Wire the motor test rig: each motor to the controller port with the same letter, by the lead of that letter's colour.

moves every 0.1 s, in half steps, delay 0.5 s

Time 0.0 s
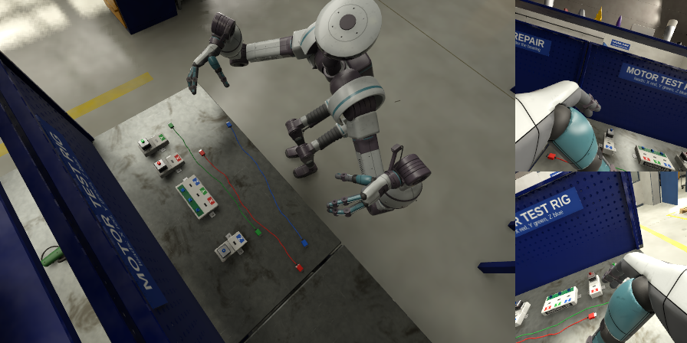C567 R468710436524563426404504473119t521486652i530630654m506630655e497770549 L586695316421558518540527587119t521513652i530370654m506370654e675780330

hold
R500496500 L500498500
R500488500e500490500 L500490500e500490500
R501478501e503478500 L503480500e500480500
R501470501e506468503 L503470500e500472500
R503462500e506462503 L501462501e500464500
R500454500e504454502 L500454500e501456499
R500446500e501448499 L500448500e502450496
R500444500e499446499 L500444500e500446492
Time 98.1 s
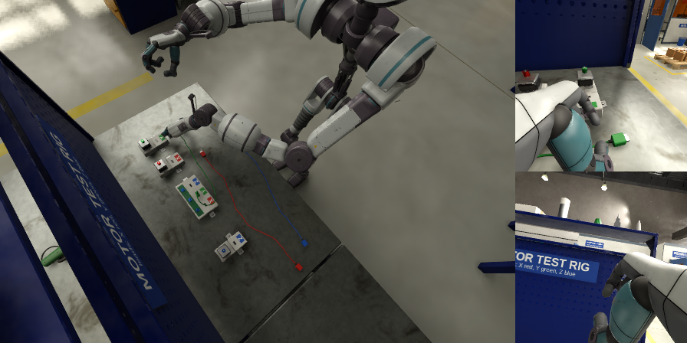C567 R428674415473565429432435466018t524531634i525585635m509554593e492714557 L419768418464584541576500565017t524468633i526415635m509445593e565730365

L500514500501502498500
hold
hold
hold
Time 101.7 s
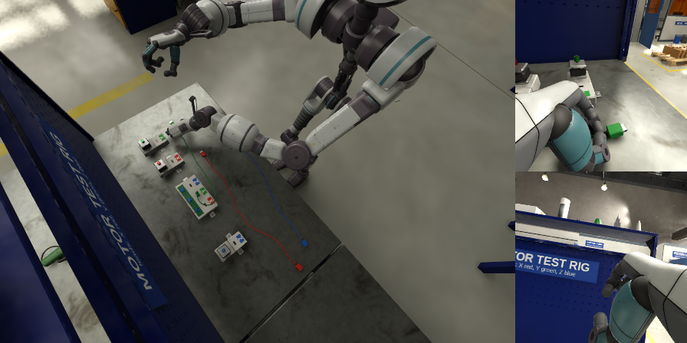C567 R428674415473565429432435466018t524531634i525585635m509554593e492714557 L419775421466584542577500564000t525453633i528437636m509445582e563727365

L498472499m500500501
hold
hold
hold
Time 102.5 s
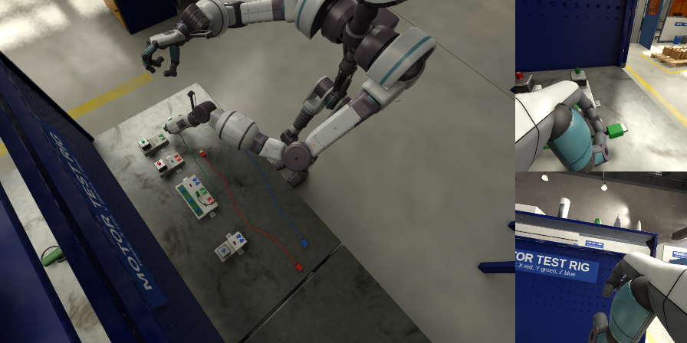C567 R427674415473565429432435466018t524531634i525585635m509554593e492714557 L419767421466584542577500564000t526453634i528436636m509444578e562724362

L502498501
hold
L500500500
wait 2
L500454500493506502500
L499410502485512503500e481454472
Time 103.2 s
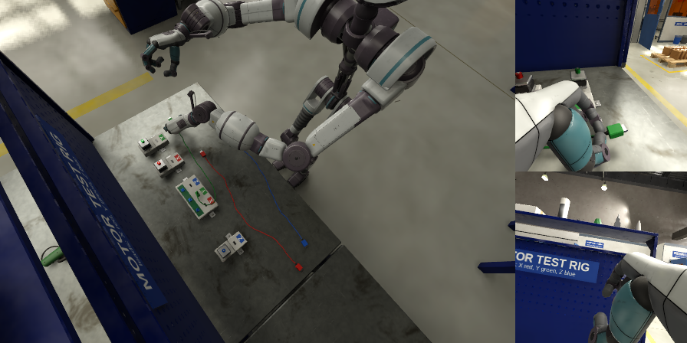C567 R427674415473565429432435466018t524531634i525585635m509554593e492714557 L419766422466584542577500564000t526453634i528436636m509444578e562724362

L496398499476516504500t501485491i503516488e474436469
L494420498471520505500t502482489i504519486e476438473
L493446497471522505500t501485492i503516489e479448478
L492462494471522505500t501486492i503515489e482454481
L492478494469522506500e485460483
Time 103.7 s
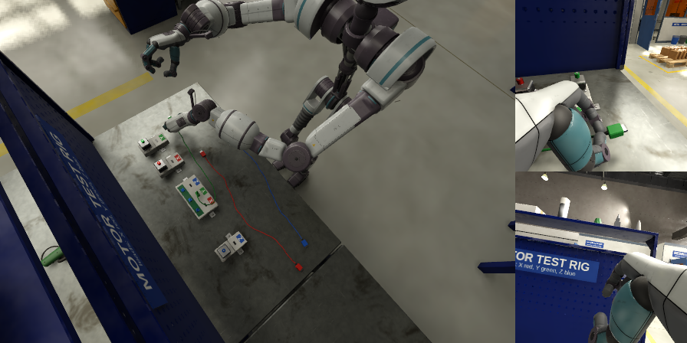C567 R427674415473565429432435466018t524531634i525585635m509554593e492715558 L419760422466585540579503562000t526453634i528436636m509444578e562723362

L492484494469522506500
L492488494471522505500
L493488492471522505500
L492488491469522506500
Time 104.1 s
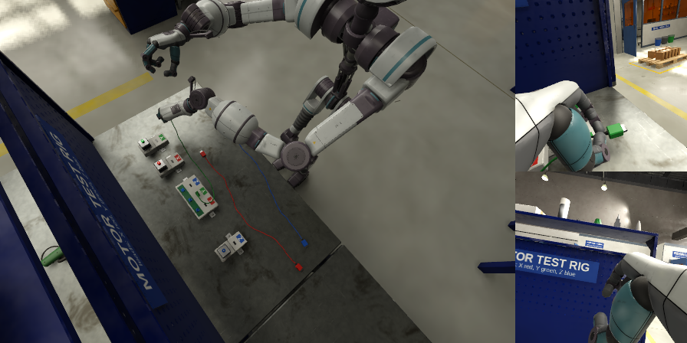C567 R427674415473565429432435466018t524531634i525585635m509554593e492714557 L418745420468591524587519545000t525453634i528436636m509444578e556708355

L492488494469522506500
L492488494469522506500
L493490492469522506500
L493490492471522505500e492460488
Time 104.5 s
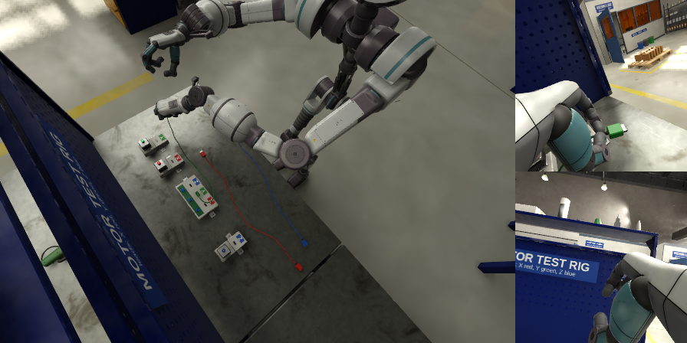C567 R427674415473565429432435466018t524531634i525585635m509554593e492714557 L416742418467594510591530528000t525453634i528436636m509444578e554703352

L493490492471522505500e490458490
L493488492469522506500t501485491i503516488e492460491
L495492491469522506500
L495490491471522505500t501486492i503515489
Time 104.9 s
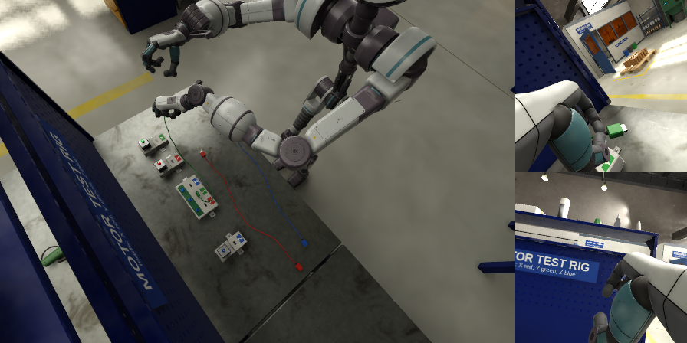C567 R427674415473565429432435466018t524531634i525585635m509554593e492714557 L414739416462592492592538501000t525453634i528436636m509444578e552694350

L493490492471522505500
L493492492469522506500
L495492491468522505500
L495490491469522503500
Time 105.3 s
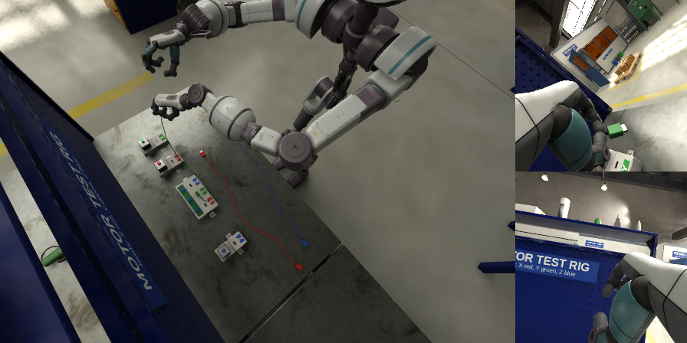C567 R427674415473565429432435466018t524531634i525585635m509554593e492714558 L413737414457588479590540480000t525453634i528436636m509444578e551688348

L495490491471522505500t501485492i504516489e494458495
L495494491469522506500t501486493i503515490e494460495
L493494489469522506500
L492498488471522505500
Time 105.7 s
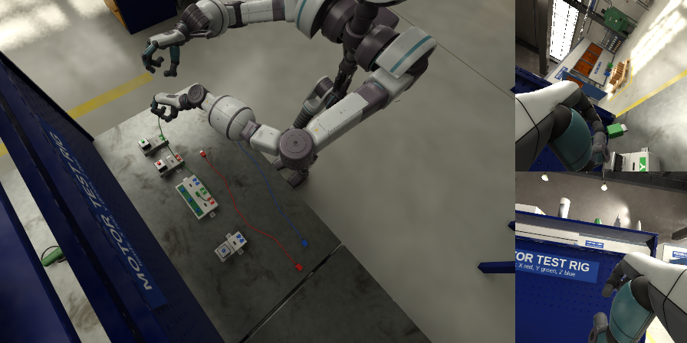C567 R427674415473565429432435466018t524531634i525585635m509554593e492714557 L411735411449579467583536457000t525453633i528436636m509444578e549681346

L489504486471522505500
L485522483471522505500t501486492
L481538479471522505500
L474556474473518504500
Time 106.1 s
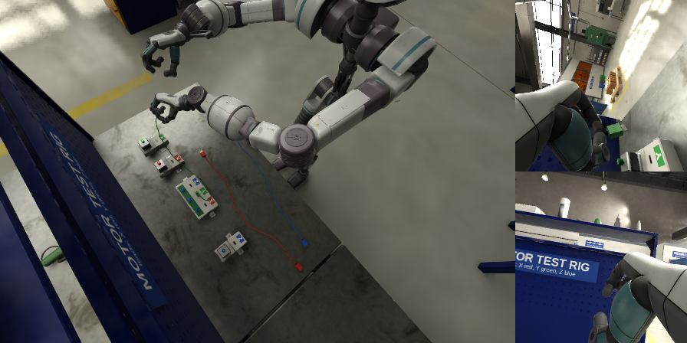C567 R428674415473565429432435466018t524531634i525585635m509554593e492715557 L409733409438567458572525435000t525453634i528436636m509444578e548671345

L470568473476516504500
L475566477482512503500t501485491i503516488
L481546482487510503500t502482489i504519486e502548514
L491524492t502479488i505521484
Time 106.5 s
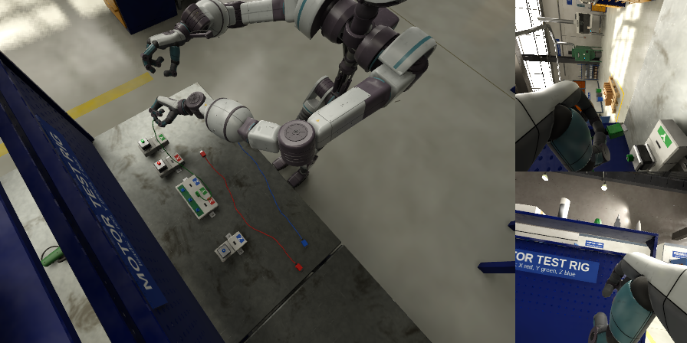C567 R428674415473565429432435466018t524531634i525585635m509554593e492714557 L406735405430556456561513422000t525453634i528436636m509444578e547668346

Lt501482490i504518487
Lt501486492i503515489
hold
L500502500498500499500
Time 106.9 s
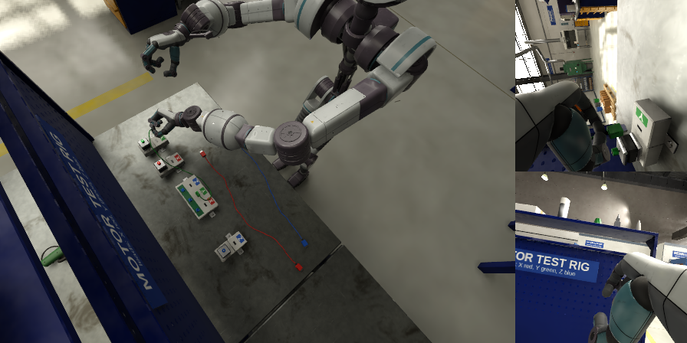C567 R427674415473565429432435466018t524531634i525585635m509554593e492714557 L400749400424547455551501414000t525453634i528436636m509444578e546678350

L497510500493494489500e479468519
L496514502492490481500e465446536
L497512503494492485500t501485491i503516488e475462528
Lt502482489i504519486e491490511
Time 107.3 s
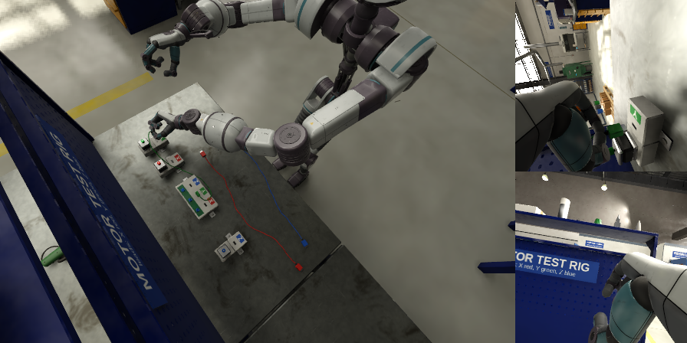C567 R428674415473565429432435466018t524531634i525585635m509554593e492714557 L399750400423546456550501414000t525453634i528436636m509444578e546679350

L503506500500500497500
Lt501486492i503515489
hold
hold
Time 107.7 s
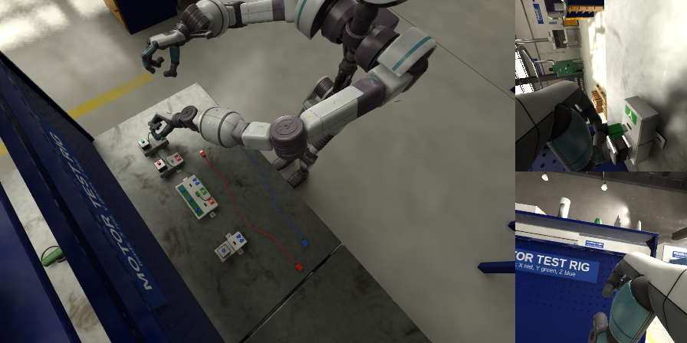C567 R427674415473565429432435466018t524531634i525585635m509554593e492714557 L399752400429550451554493416000t526453634i528436636m509444578e543674354

hold
hold
L500498500
L500498500
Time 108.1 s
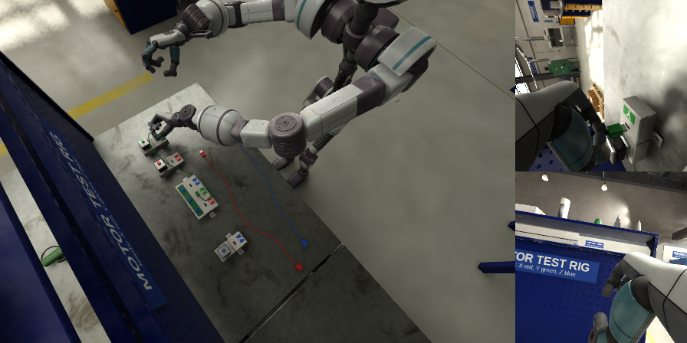C567 R428674415473565429432435466018t524531634i525585635m509554593e492714557 L399753399430551450554491416000t525453634i528436636m509444578e541673356

hold
hold
L499506502499500502500e507526498
L496510502498500506500
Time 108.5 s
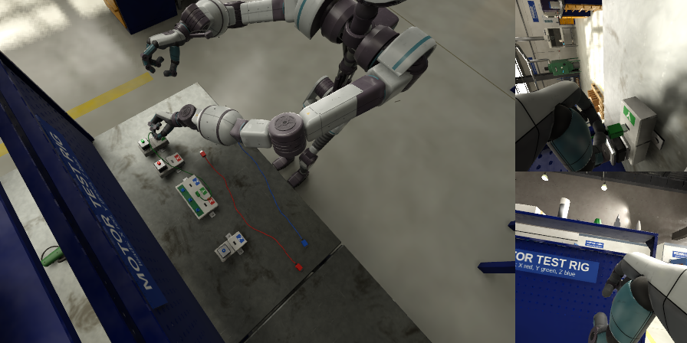C567 R427674415473565429432435466018t524531634i525585635m509554593e492714558 L399753400430551450554491416000t526453634i528436636m509444578e541673356

L494512498t501485491i503516488
L491506495e505528504
L494504498503500503500t501486492i503515489e511536499
L502510501506500505500t501485491i503516488
L504508498507500508500
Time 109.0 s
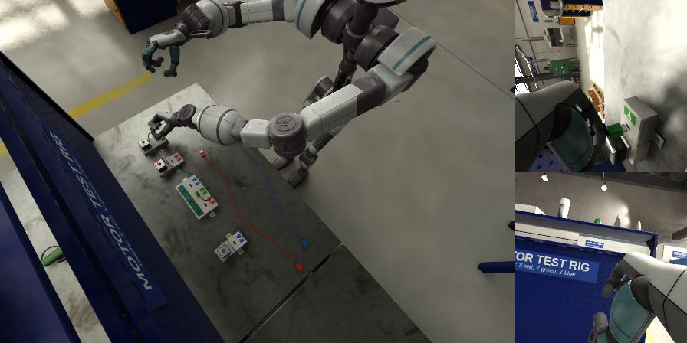C567 R427674415473565429432435466018t524531634i525585635m509554593e492714558 L399753400430551450554491416000t525453634i528436636m509444578e542677356

L504508495507500508500t502482489i504519486e523550488
L504508495t502479488i505521484e518538491
L501508498502500501500t502476485i505523481
Lt503474483i506525479
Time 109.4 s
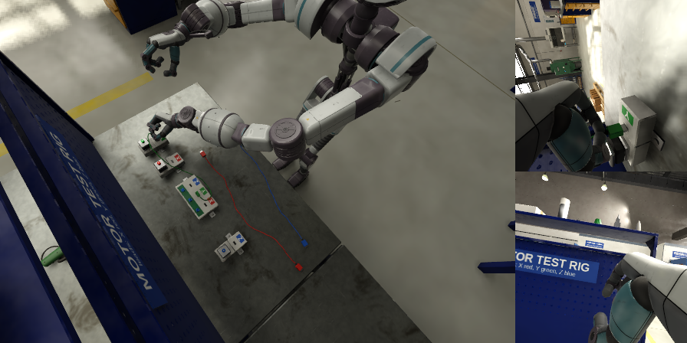C567 R427674415473565429432435466018t524531634i525585635m509554593e492714557 L398754400429549450554493416000t525453633i528436636m509444578e543682356

Lt504472481i507527477
L501506498
L501506498502500501500
L500508497503500503500
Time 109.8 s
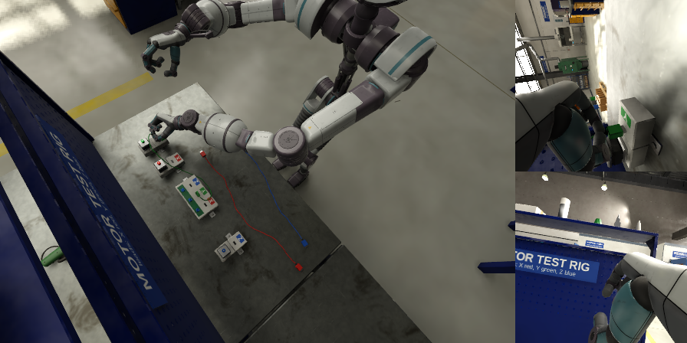C567 R428674415473565429432435466018t524531634i525585635m509554593e492714557 L398755399427548452554499416000t525453633i528436636m509444578e547690354

L501510496505500504500
L501514496
L500518497503500500500
L498522499502500501500
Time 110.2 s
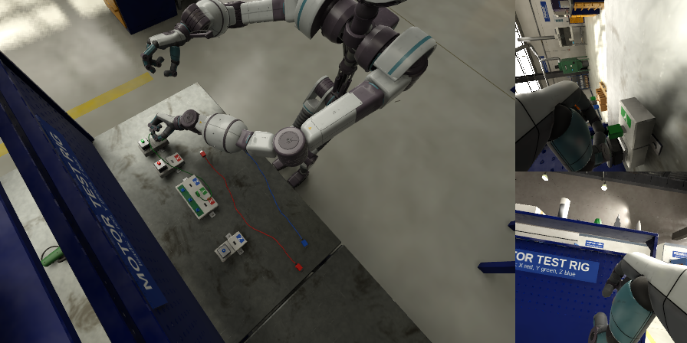C567 R428674415473565429432435466018t524531634i525585635m509554593e492714558 L398755400427548452554499416000t525453633i528436636m509444578e547690354

L500524497502500501500
L500528497502500501500
L498526496502500501500
hold
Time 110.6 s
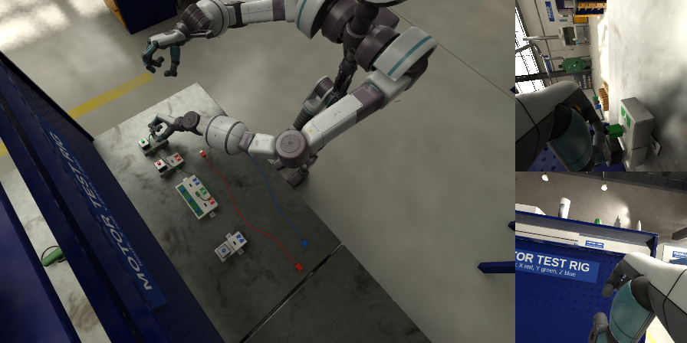C567 R428674415473565429432435466018t524531634i525585635m509554593e492714558 L399755399426548453554502416000t525453633i528436636m509444578e549693353

hold
hold
hold
hold
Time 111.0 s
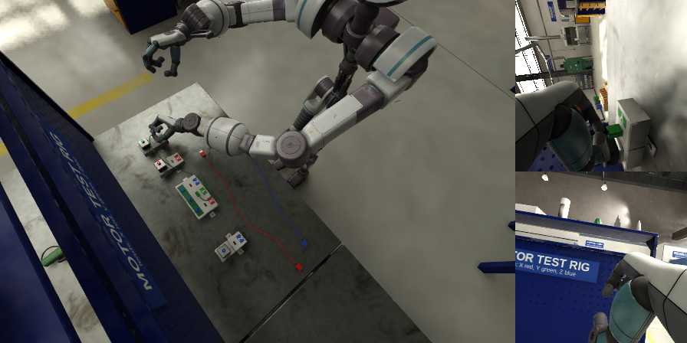C567 R428674415473565429432435466018t524531634i525585635m509554593e492715558 L398756399425548454554504416000t525453633i528436636m509444578e550696354

hold
L498514499497500497500
L497504500495500496500e496492502
L497500500494500498500e499496502
L497494500496500499500e499498502
Le499498502
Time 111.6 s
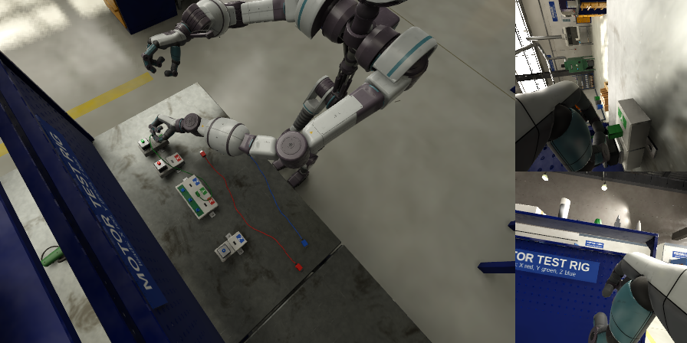C567 R428674415473565429432435466018t524531634i525585635m509554593e492715557 L398756399425548454554505416000t525453633i528436636m509444578e550696354

hold
Lt504472481
hold
hold
